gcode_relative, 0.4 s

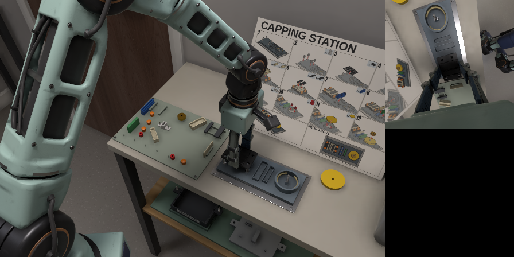R 353 -357 61, 1 -1 -100, -82 58 -1, 55. Base. Camera -205 -255 775, 67 1 -74, -5 -100 -6

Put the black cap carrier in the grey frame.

G91 G1 X0.4 Y0.1 Z-1.7 A0.0 B0.0 C0.0 S45.1
